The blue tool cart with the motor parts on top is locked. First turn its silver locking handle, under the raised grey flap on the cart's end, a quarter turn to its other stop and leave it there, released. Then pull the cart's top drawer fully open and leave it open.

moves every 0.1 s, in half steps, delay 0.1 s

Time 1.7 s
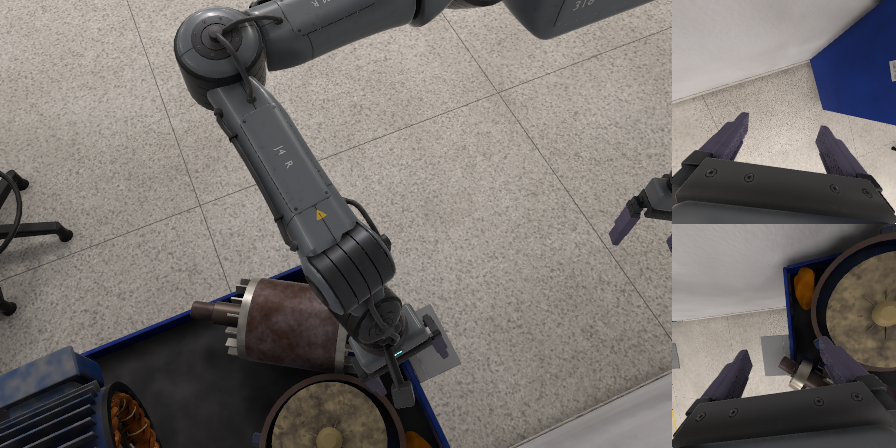C564 R518708291531594485413522455094e461624364 L625729348485595474401487511094e704641384

hold
B500499497
B500497489
B500495478
B501492467
B501490457
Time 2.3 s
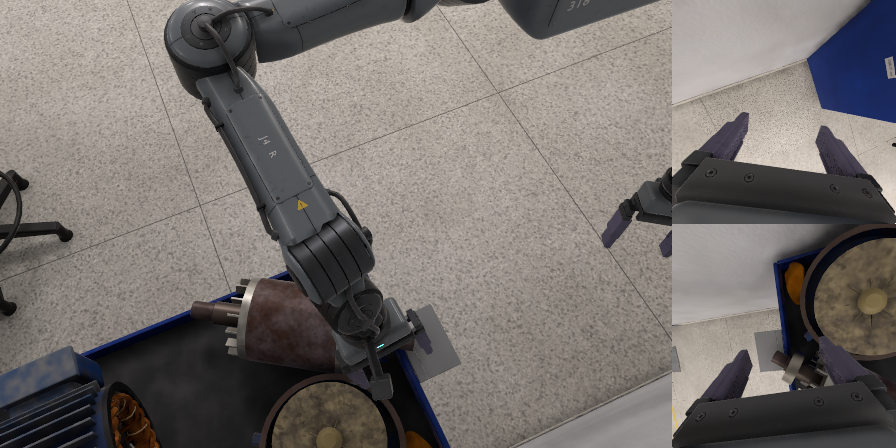C564 R508708295530594483411522461094e455624371 L618729346483595475402487517094e699641376

B501488449
B501486441
B500484435
B500482429
B501482426
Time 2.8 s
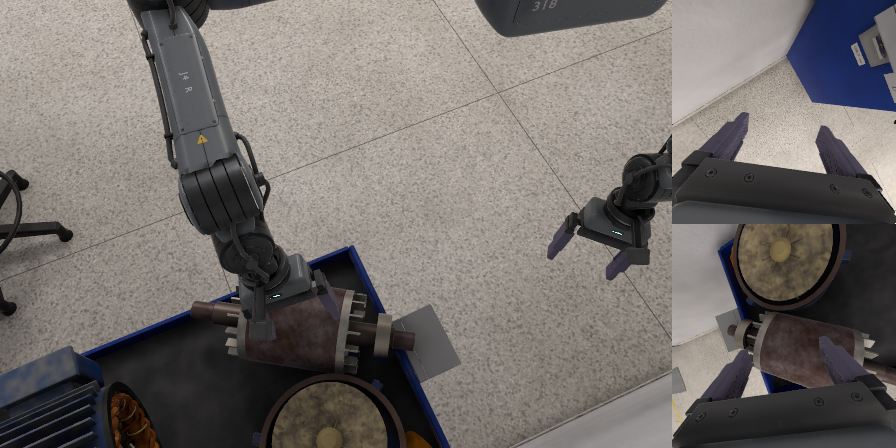C564 R474708312526594477405522480094e441624394 L593729339479595479408487537094e681641355

B501482424
B500482423
B500482424
B501482427
B501483431
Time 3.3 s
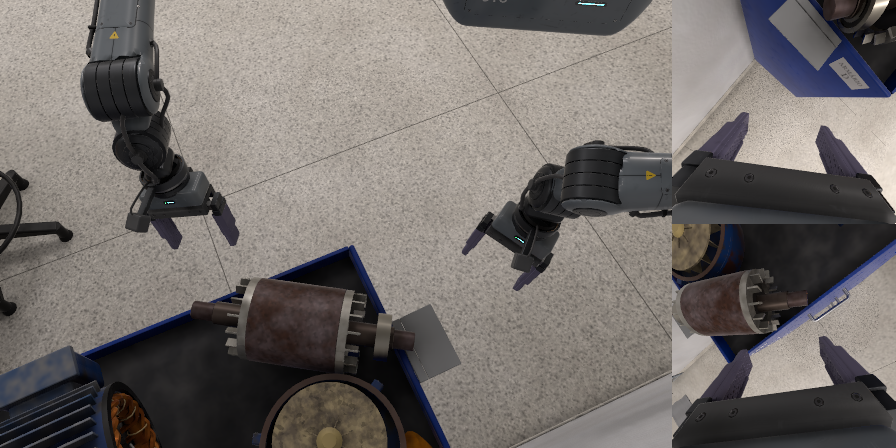C564 R434708349519594471403522509094e426623436 L555729339473595486423487562094e645641329

B500485437
B500487444
B501488452
B501490461
B501493471
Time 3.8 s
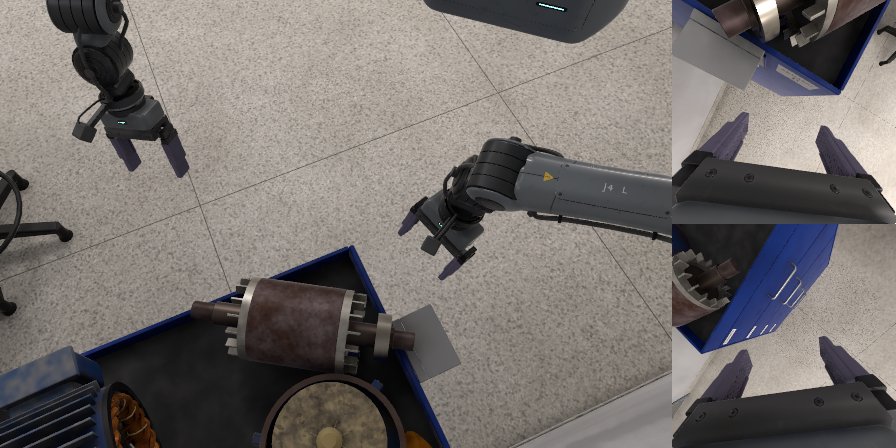C564 R412708382512594467407522530094e423623472 L528729347471595492438487577094e611641316

B500496482
B500498492
hold
hold
hold
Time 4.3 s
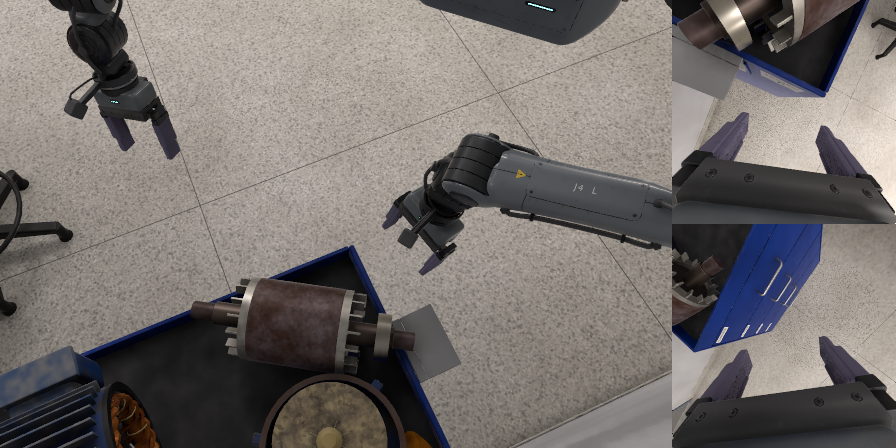C564 R408708390510594467409522534094e424624481 L522729349471595493442488580094e602641314

hold
hold
hold
R502534470500514497480 L515514497499490510491
R504570440497528495460 L528530495499480523482
R510584430495532493500 L539534491501476527500
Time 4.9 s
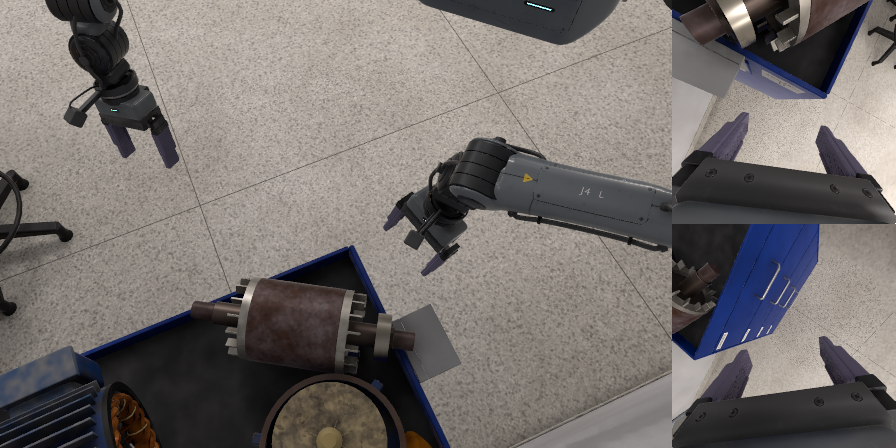C564 R408715383509593465413524543094e422630476 L525732348463593491437483576094e610645314

R507582433495532493460 L536532491501474527473
R503578432495532493460 L528532492502476528500
R503580432495532493460 L528530489504478527483
R506582431495532493471 L530528486504478527500
R506580431495532493500 L526526485504478529491
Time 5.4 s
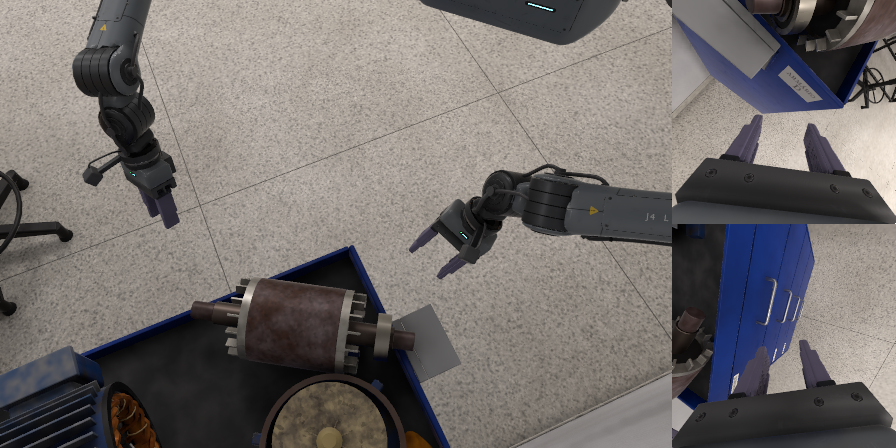C564 R410736366504591460430531564036e421645464 L533740346446583483429466561059e632654319

R505578433494532492500 L523526485505478531500
R505578433494530492500 L520524483505480531491
R503578432494530492500 L520524480505482531500
R503576432494530492500 L518524479508482531495e528524526
R504566443492526494500 L517522477508482531500e519524524
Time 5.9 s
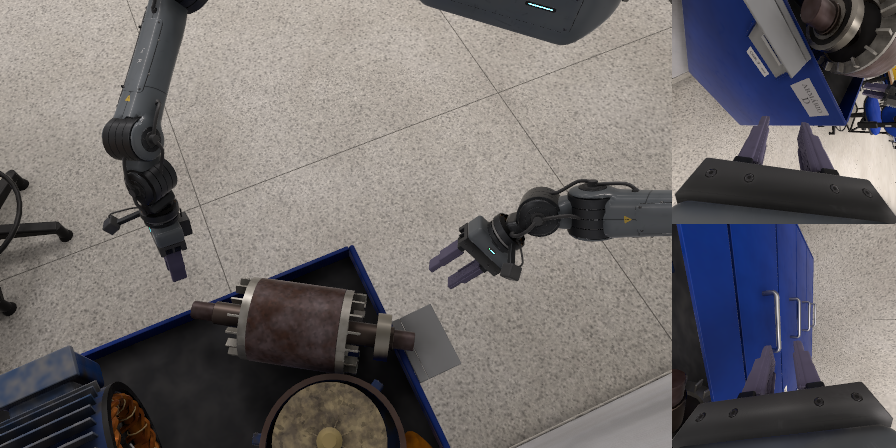C564 R411758348499589455454540579028e427663447 L539747341430567475431443544036e649662329

R502550457494520495500 L515520479508482531500e515526526
R498526477497512497500 L513520479510484532500
R499506492 L511518478510486532500
L508518475510486532500
R499500502 L508518475512488532500
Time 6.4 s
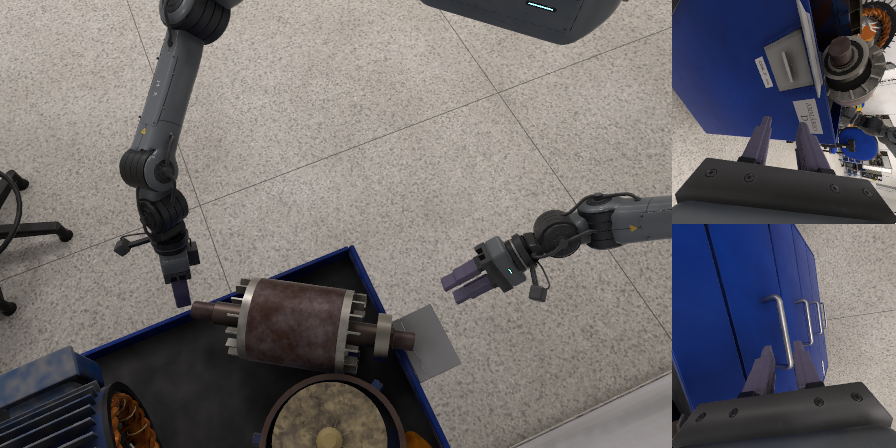C564 R412767340496588452466544583028e433671437 L543753335417546469445421528036e652669336

L509516474512490532500
L506514471512490532500
L503514471512490532500
L502514470512492532500
L502514467512492532500
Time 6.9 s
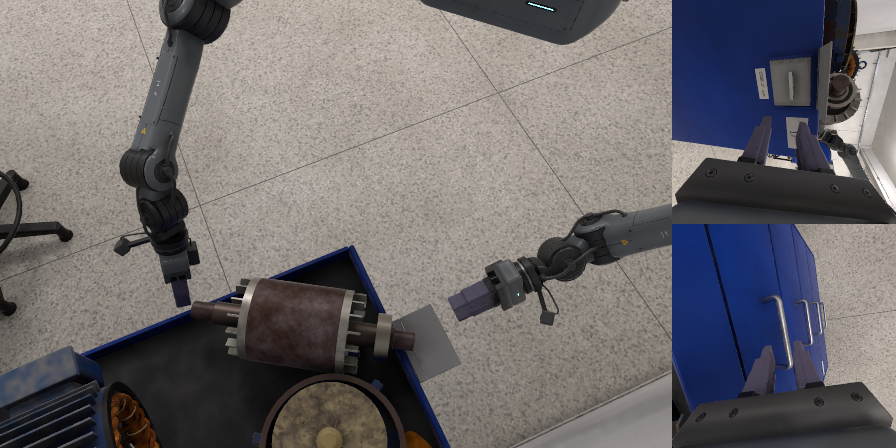C564 R411767340496588452466544583028e433671437 L545757327409523464471405513036e650679342

L500512466512494532500
L497510466514496533500e460546532
L498510469514496530500
L498506480509498518500
hold
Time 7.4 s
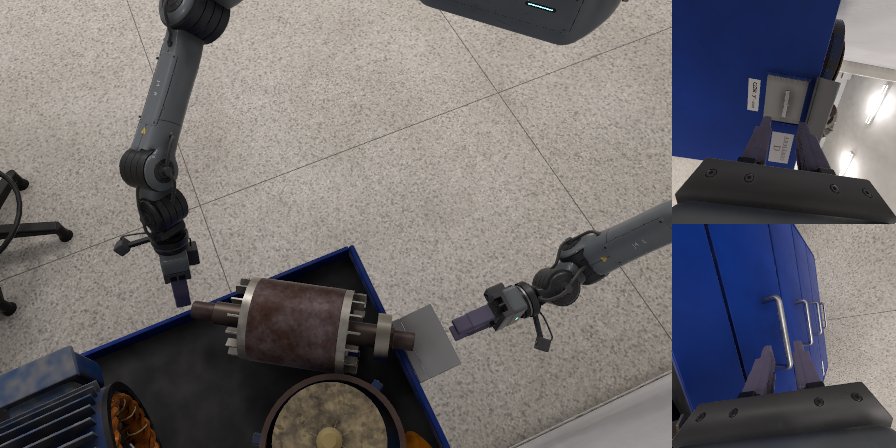C564 R411767340496588452466544583028e433671437 L544760318407501462499400500036e641691351

hold
hold
L465498486
L433496474
L422492468
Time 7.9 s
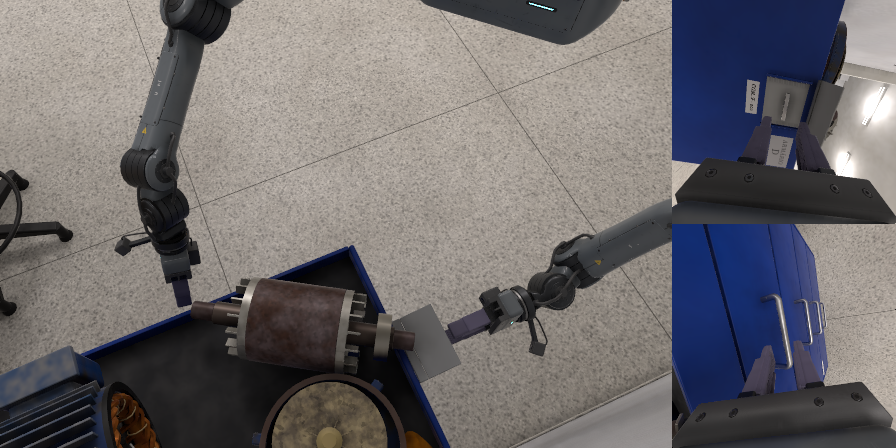C564 R412767340497588452466544583028e433671437 L540760316407500462500400500036e638692352

L431496473500500500497
L447498479
L460500485500498500495
L469500487
L475500489
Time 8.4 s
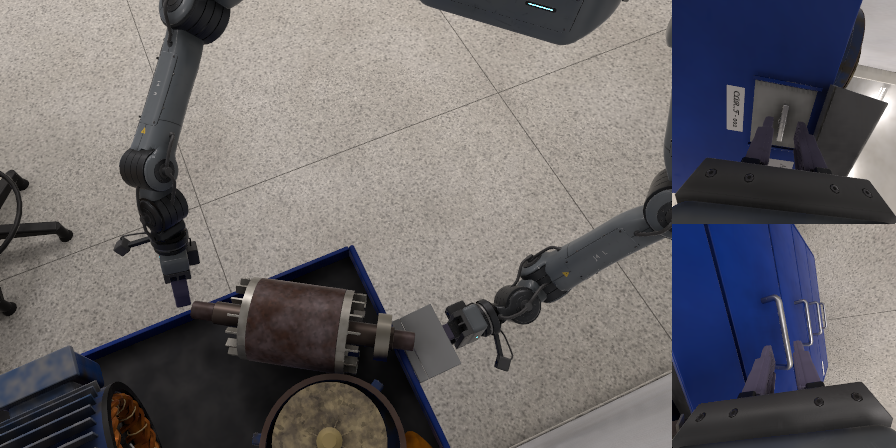C564 R411767340496588452466544583028e433671437 L524759310408500462500400500031e626695351

L481498492
L487500494
L493500496
L497500500
hold
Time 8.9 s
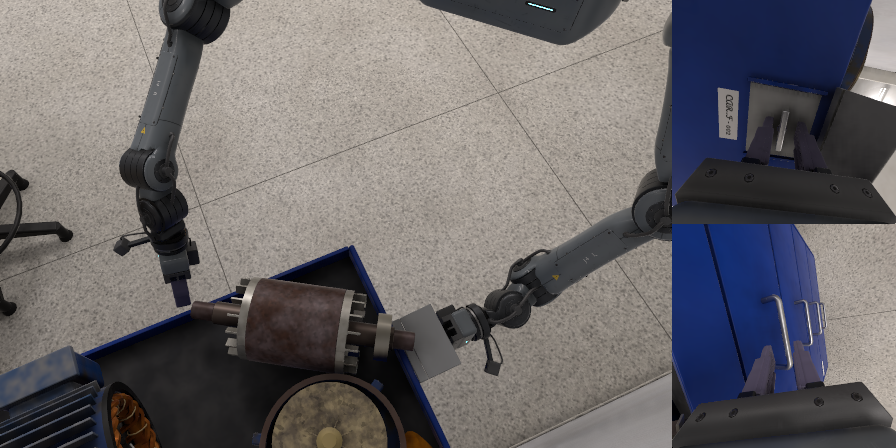C564 R411767340496588452466544583028e433671437 L520759308408500461500400500031e622696351

L502502501500500500469
hold
hold
hold
hold
hold
